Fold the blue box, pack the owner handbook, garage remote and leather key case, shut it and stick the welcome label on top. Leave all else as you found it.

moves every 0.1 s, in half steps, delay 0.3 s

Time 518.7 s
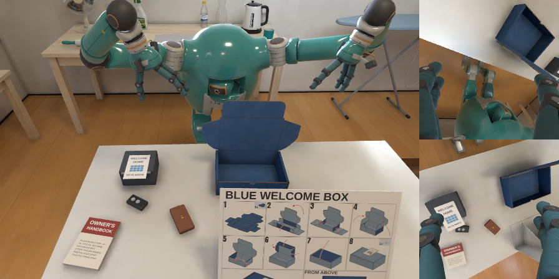C540 R463599423529595508594473481126t500425646i512574647m488573646e401586460 L597599445469595498418472451126t500575646i512426646m488426646e642586502

B501467533
B501470530
B501473526
B501477523
B500482518
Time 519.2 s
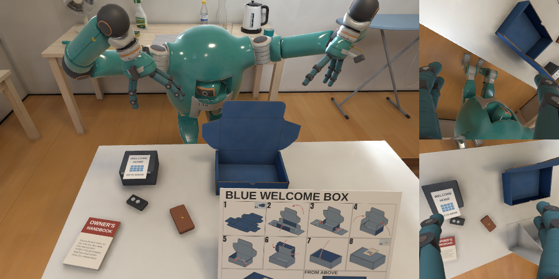C540 R461599413528595512596473494126t500425646i512574647m488573646e395586442 L591599453470595494425472440126t500575646i512426646m488426646e628586515

B500487513
R503498502 B500492507
hold
hold
hold
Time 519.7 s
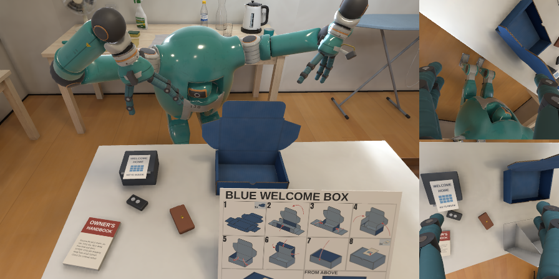C540 R461599407527595514596472501126t500425646i512574647m488573646e393586431 L587599457471595492430472434126t500575646i512426646m488426646e619586522

hold
hold
hold
hold
R478520471497502505500t500502500i500498500m500498500
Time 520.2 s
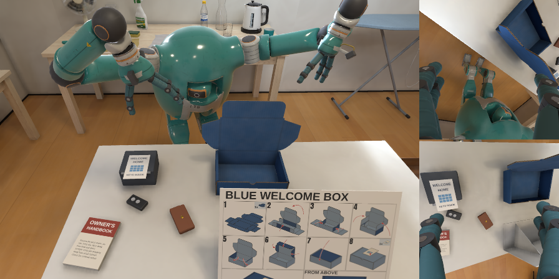C540 R461599407527595514596473501126t500425646i512574647m488573646e393586431 L587599457471595491430472434126t500575646i512426646m488426646e619586522

R456540443492506509500t500504501i500497501m500496501
R447550432492508509500t500502500i500498500m500499500
R447550435492506509500t500504501i500496501m500496501
R447548435491506511500t500499500i500500499m500501500
R448546433491508511500t500499499
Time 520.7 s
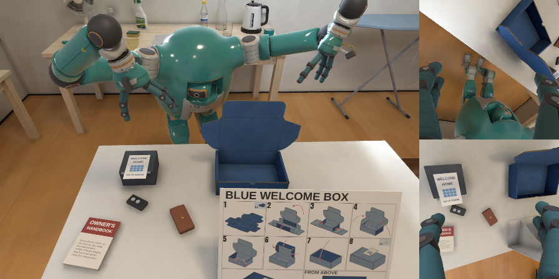C540 R456603401524596511597476500126t500427646i512572647m488571647e391587431 L587599457471595491430472434126t500575646i512426646m488426646e619586522

R448548433491508511500i500502499
R448550433490508512500
R448548433490506512500e496508502
R448548433491506511500
R447546435489508510500
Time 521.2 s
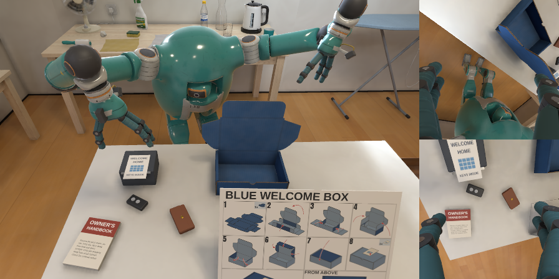C540 R441617383515599503599485495126t500428646i512571646m488572647e388591432 L586599457471595491430472434126t500575646i512426646m488426646e619586522

R449550436491508511500
R450552437491506511500
R452558438491506511500
R462568449492506509500
R474580464494504506500
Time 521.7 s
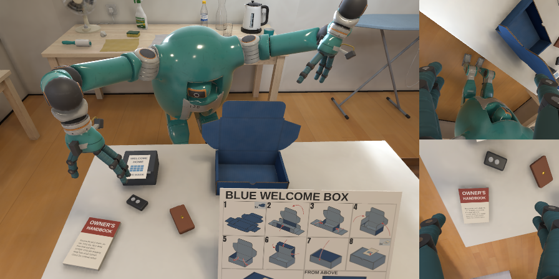C540 R426630365505600494599494490126t500428645i512571646m488572647e389594431 L586599457471595491430472434126t500575646i512426646m488426646e619585522

R487590480
R495590492e491524503
R501556498497500501500
R500518500
hold
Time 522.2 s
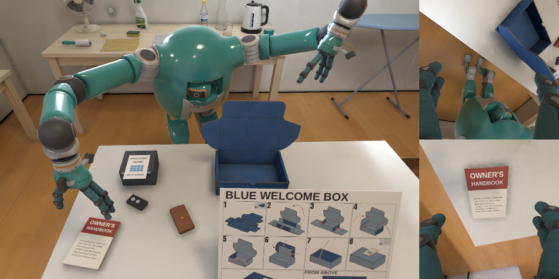C540 R417648353499599489599500487126t500428645i512571646m488572647e391602429 L587599457471595491430472434126t500575646i512426646m488426646e619585522

hold
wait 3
R502498501
hold
hold
hold
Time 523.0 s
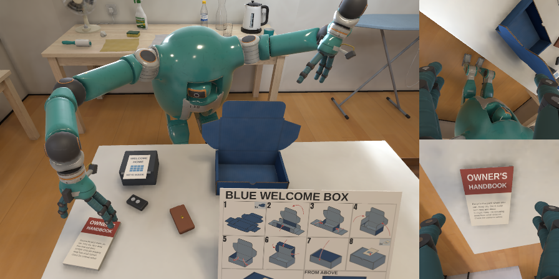C540 R417657353498599488599500487126t500428645i512571646m488572647e389603429 L586599457471595491430472434126t500575646i512426646m488426646e619586522

R499532502
R498562503
R499574504
R501570503
R499562502
R500554500
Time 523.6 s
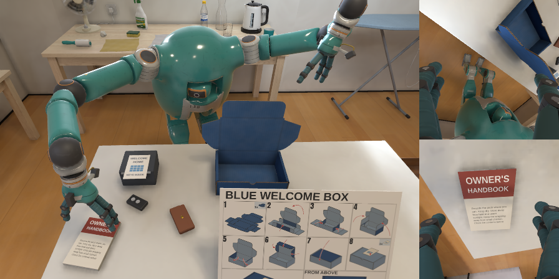C540 R417662353498599488599500487126t500428645i512571646m488572647e389605429 L587599457471595491430472434126t500575646i512426646m488426646e619586522

R500542500
R500530500
R500516500
Rt500501501
hold
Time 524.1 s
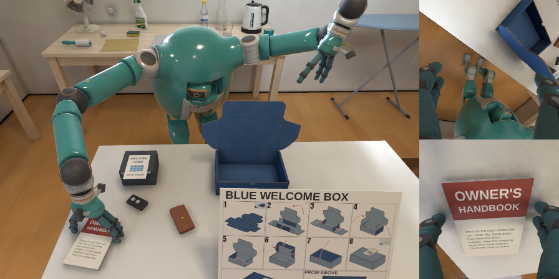C540 R417680354498599488599500487126t500427645i512571646m488572647e389612429 L586599457471595491430472434126t500575646i512426646m488426646e619586522

Rt500502501
Rt500506501i500495501m500496500
R499510502501500498500t500513501i500487501m500488500
R499506502
R500504500t500513501i500486501m500490499
R502504501t500511501i500488501m500501500
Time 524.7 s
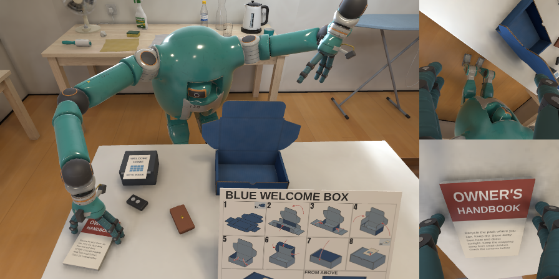C540 R417680354498599487599501487126t500426645i512572646m488571647e389612429 L587599458471595491430472434126t500575646i512426646m488426646e619586522

R502504501t500510501i500493501
R502502501i500494501
Rt500505502i500492501m500490500
Rt500514503i500485502m500481501
R500500500t500523502i500479501m500477500
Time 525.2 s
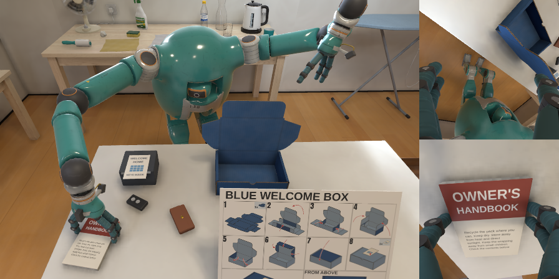C540 R416679354498599488599501487105t500438645i512559646m488562647e389612429 L587599457471595491430472434126t500575646i512426646m488426646e619586522

Rt500524502i500481501m500482501
Rt500527500i500479500m500479500
hold
hold
Rt500524500i500480500m500481500
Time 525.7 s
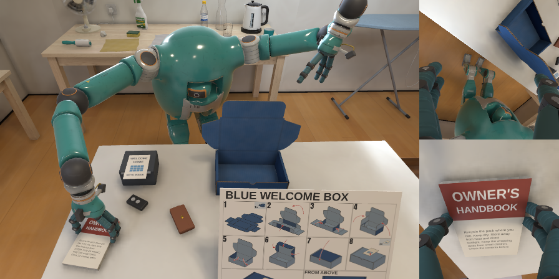C540 R417679354498599488599500487099t500440646i512556647m488556647e389612429 L587599457471595491430472434126t500575646i512426646m488426646e619586522

R500498500t500521500i500482500m500482500
R499470502t500520501i500483500m500483500
R499436502t500518501i500485500m500485500
R500410500t500516502i500487501m500488501
R505400503500498500500t500513502i500490501m500491501
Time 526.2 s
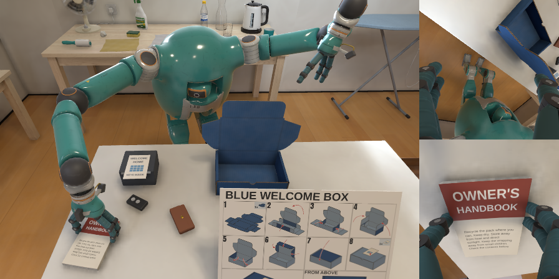C540 R417679354498599488599500487098t500440646i512556647m488556647e389612429 L587599457471595491430472434126t500575646i512426646m488426646e619586522

R523408515500490500500t500511502i500492501m500493501
R545422527500478500500t500510501i500493500m500494500
R568452539500466500500t500510501
R581480548500460500500t500512501i500492500m500492500e501488498
R586494551500456500500i500491501
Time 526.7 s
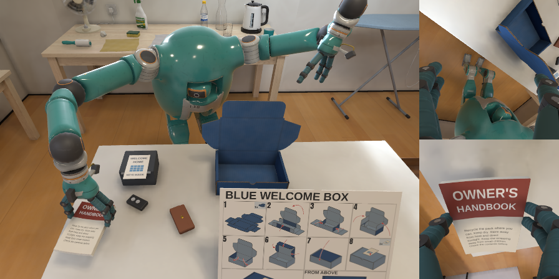C540 R419657355499599488599500490099t500439646i512555647m488555647e388604430 L586599457471595491430472434126t500575646i512426646m488426646e619586522

R588496552500456500500
R589500553500456500500t500510501i500492501m500492501
R590498552500456500500
R589498551500456500500
R589498551500456500500t500512501i500491501e535504480
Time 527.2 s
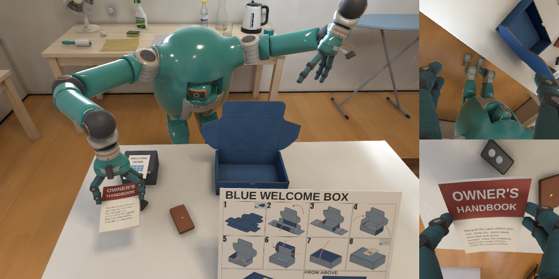C540 R440650367503599488596500526099t500439646i512556646m488555647e389601430 L586599457471595491430473434126t500575646i512426646m488426646e619586522

R586500551500456500500e536504481
R588498552500456500500t500513501i500490501m500490501e543508478
R589498551500456500500e551512476
R589500551500456500500i500489501e556510477
R587498549501458498500e559508479
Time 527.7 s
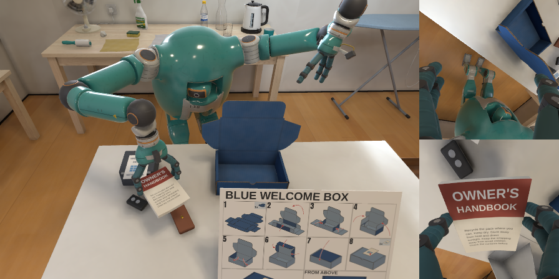C540 R465650381507599490577500564099t500439646i512556646m488556647e397603425 L586599457471595492430473434126t500575646i512426646m488426646e619585522

R588500552501456498500e562508481
R589498553500456500500
R589498551500456500500
R589500551500456500500
R587500549498458499500
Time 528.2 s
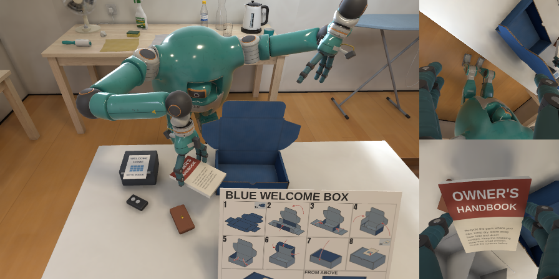C540 R487650394510599494549500587099t500439646i512556646m488555647e412606419 L586599457471595491430473434126t500575646i512426646m488426646e619585522

R585508546498464499500
R583516542501470498500
R575530532501484498500
R567538522498494499500e563512505
R538526511
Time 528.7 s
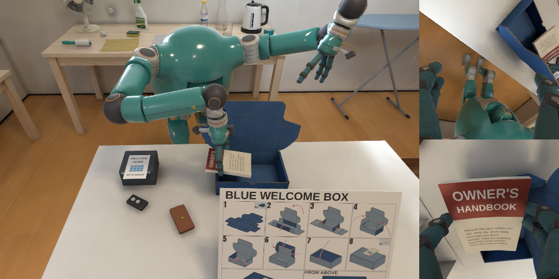C540 R513651408512599499507500600099t500439646i512555646m488555647e434608416 L586599457471595492430473434126t500575646i512426646m488426646e619585522

R512508503
R500500500501500498500
hold
hold
R506522499
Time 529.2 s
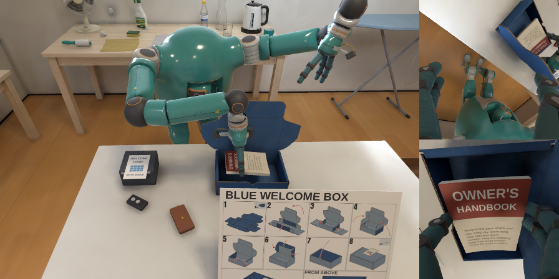C540 R527657413512599500499500600099t500439646i512555646m488555647e446611417 L587599457471595491430472434126t500575646i512426646m488426646e619586522

R509546497
R508560495
R504560498
R500556500
R498548499
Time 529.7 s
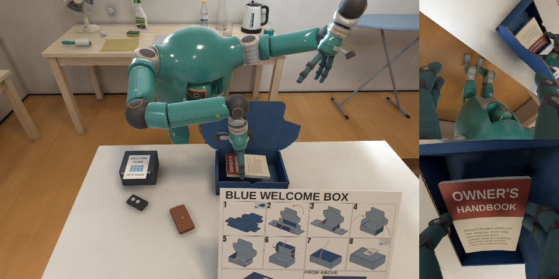C540 R527661413512599500499500600099t500439646i512555646m488555647e447614417 L586599457471595491430472434126t500575646i512426646m488426646e619586522

R501538498
R500528500
R500516500
hold
hold
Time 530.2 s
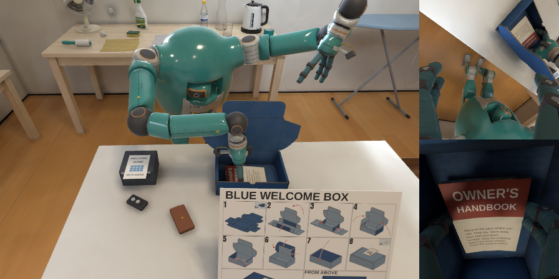C540 R528677413512599500499500600099t500439646i512555646m488555647e447622418 L586599457471595491430472434126t500575646i512426646m488426646e619586522

Rt500510502i500492501m500492501
Rt500503500i500497500m500497500
Rt500499500i500501500m500501500
Rt500498500i500502500m500502500
Rt500497500i500504500m500503500
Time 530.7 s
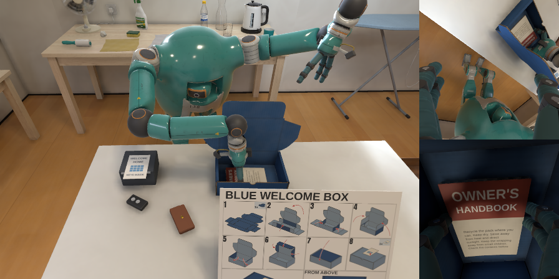C540 R528678413513599500499500600100t500439646i512555646m488556647e446623418 L586599457471595491430472434126t500575646i512426646m488426646e619586522

Rm500503500
Rt500497500i500503500m500502500
Ri500503500
Rt500497499
Rt500497499
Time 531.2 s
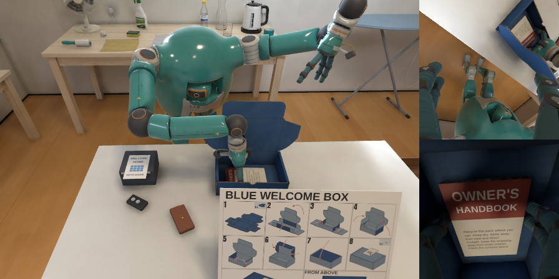C540 R528678413512599500499500600104t500436646i512558646m488558647e447623418 L586599457471595491430472434126t500575646i512426646m488426646e619586522

R500500500
R500496500t500497499
R500490500t500497499i500501500
R501482498
R500480500i500499500
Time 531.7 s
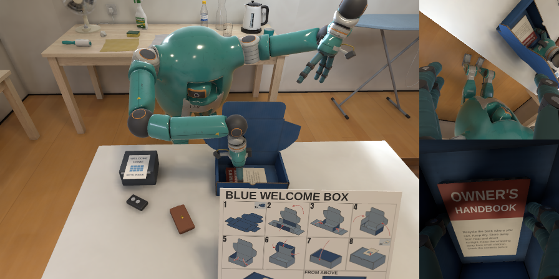C540 R528678413512599501499500600108t500435646i512560646m488559647e447623418 L586599457471595491430472434126t500575646i512426646m488426646e619586522

hold
R500496500
hold
Rt500500499
R500494500t500507500i500495500m500497499
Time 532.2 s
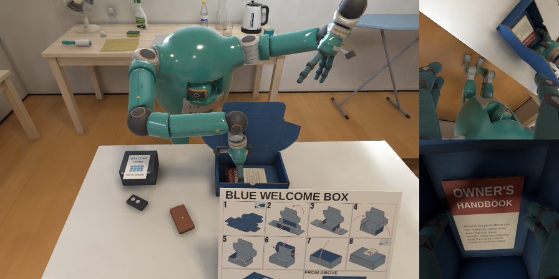C540 R528675413512599500499500600110t500433645i512560646m488559647e446621418 L586599457471595491430472434126t500575646i512426646m488426646e619586522

R500460500t500515501i500488501m500489500e502472497
R499426502499498502500t500514501i500489500
R498410503t500510500i500495500m500495500
R493410503t500504500i500501500m500501500
R473420494t500506501i500490500m500490500
R449434483t500497500i500498500m500498500
R428446475t500499500i500498500m500499500
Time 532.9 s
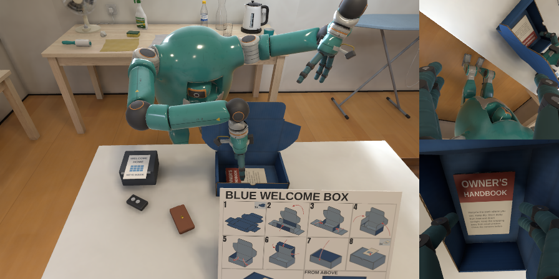C540 R528662413512599500498501600085t500448646i512549647m488550647e447613417 L586599457471595491430472434126t500575646i512426646m488426646e619585522

R420456469502504501500t500500499i500503500
R417466458502514504500e433476500
R424472448506526506500t500502500e448476502
R436480441508538510500e467484503
R448490437508548513500e490486501
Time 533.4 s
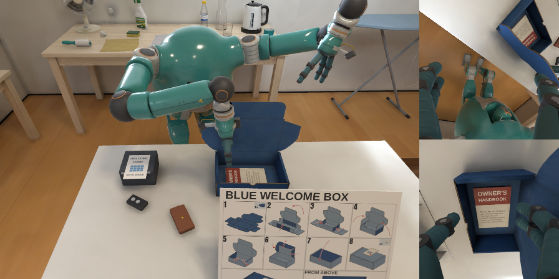C540 R515645409512599500499500600081t500449646i512546647m488547647e435605416 L586599457471595491430472434126t500575646i512426646m488426646e619585522

R454494435507554514500e496484502
R459492438507554514500e502468504
R459494438507552514500e513472502
R458496437507552514500e519486500
R460500436507552512500e522482500
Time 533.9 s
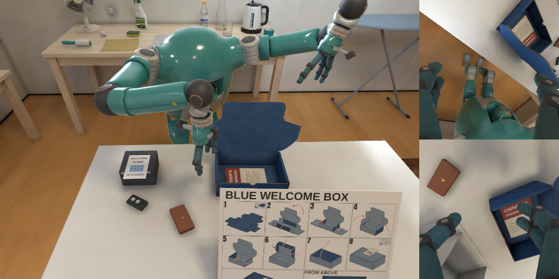C540 R496639392503600503537496593079t500451646i512547647m488547647e427600416 L587599457471595491430472434126t500575646i512426646m488426646e619586522

R459506438507552512500e526478500
R462526442506548513500
R468552450505542510500
R482580469503526507500
R493586488
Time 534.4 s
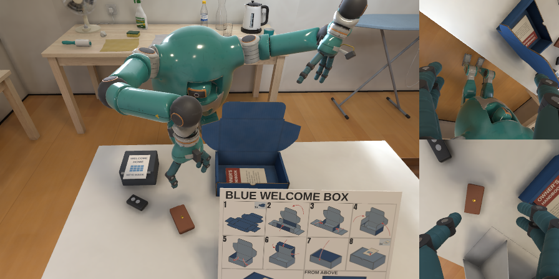C540 R484639376494599512577497563079t500451646i512547647m488548647e432594417 L586599457471595492430473434126t500575646i512426646m488426646e619585522

R498556499
R500518500
hold
hold
R498532499
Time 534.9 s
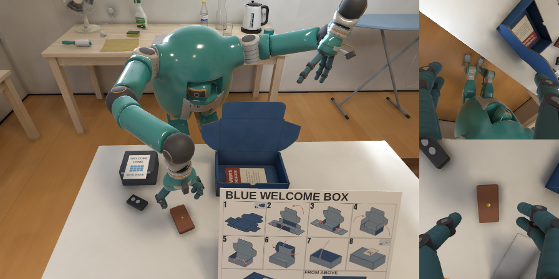C540 R479656369492598516588500547079t500451646i512547647m488548647e435602416 L586599457471595492430473434126t500575646i512426646m488426646e619585522

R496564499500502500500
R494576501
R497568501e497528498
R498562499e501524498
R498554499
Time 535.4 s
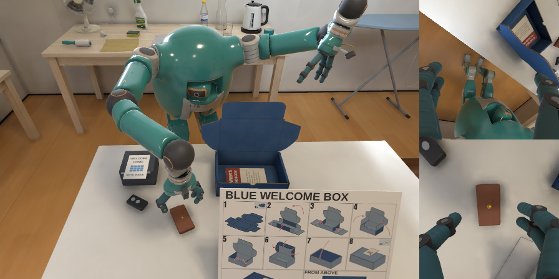C540 R479663369492598516589500546079t500451646i512547647m488548647e434606416 L587599457471595491430472434126t500575646i512426646m488426646e619585522

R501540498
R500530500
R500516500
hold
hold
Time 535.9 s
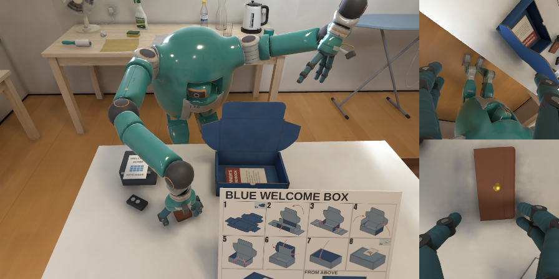C540 R478678369492598516589500546079t500451646i512547647m488548647e434613416 L587599457471595491430472434126t500575646i512426646m488426646e619586522

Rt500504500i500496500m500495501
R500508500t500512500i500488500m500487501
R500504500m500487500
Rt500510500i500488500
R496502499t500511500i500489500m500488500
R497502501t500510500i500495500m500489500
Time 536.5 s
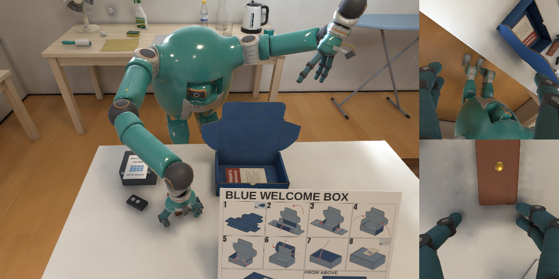C540 R479679369493599515588499547074t500454646i512543647m488546647e434613416 L586599458471595491430472434126t500575646i512426646m488426646e619586522

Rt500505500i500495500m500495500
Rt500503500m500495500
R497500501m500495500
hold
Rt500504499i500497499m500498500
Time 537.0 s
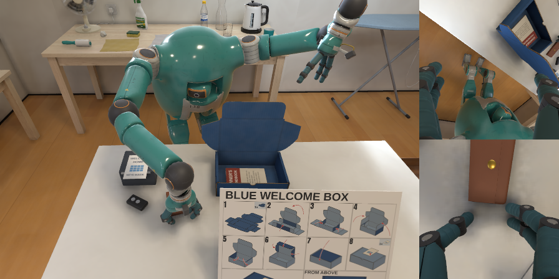C540 R479679369493599515589499546045t500469646i512530647m488533646e434613416 L587599457471595491430472434126t500575646i512426646m488426646e619586522

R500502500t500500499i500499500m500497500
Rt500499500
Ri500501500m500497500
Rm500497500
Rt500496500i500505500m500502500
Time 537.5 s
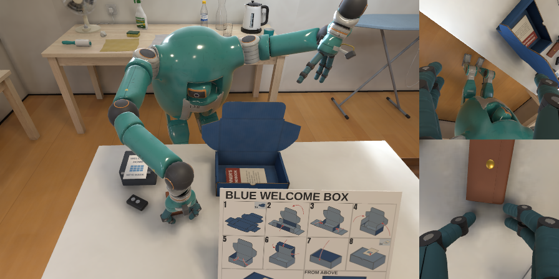C540 R478679369492598516589500546039t500472645i512527647m488530646e434613416 L586599457471595491430472434126t500575646i512426646m488426646e619586522

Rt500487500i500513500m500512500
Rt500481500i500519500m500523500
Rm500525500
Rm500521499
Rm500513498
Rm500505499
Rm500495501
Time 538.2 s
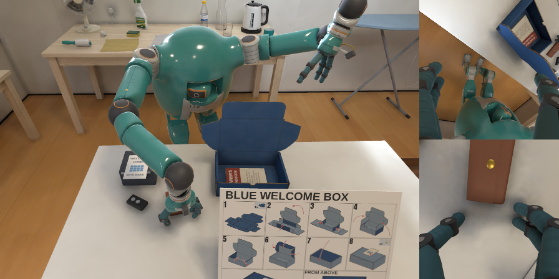C540 R478679369492598516589500546074t500454646i512544647m488546647e434613416 L586599457471595491430472434126t500575646i512426646m488426646e619586522

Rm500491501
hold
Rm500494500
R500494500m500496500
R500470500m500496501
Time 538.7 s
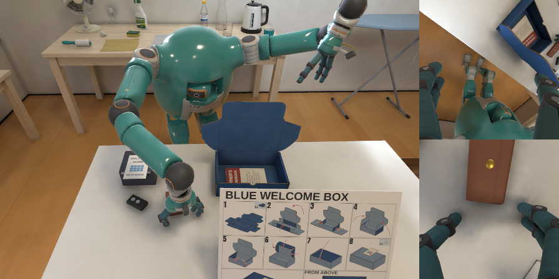C540 R478679369492598516589500546082t500451645i512547647m488553646e434613416 L586599457471595491430472434126t500575646i512426646m488426646e619586522

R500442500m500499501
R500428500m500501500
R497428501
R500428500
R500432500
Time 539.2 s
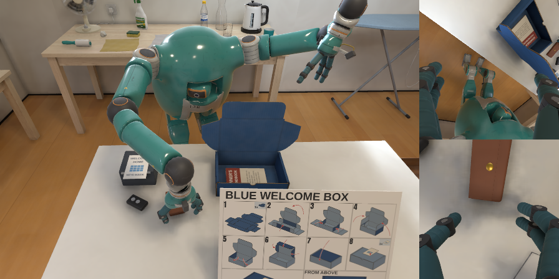C540 R479672369492598515589500546079t500451646i512547647m488547647e434610416 L586599457471595491430472434126t500575646i512426646m488426646e619586522

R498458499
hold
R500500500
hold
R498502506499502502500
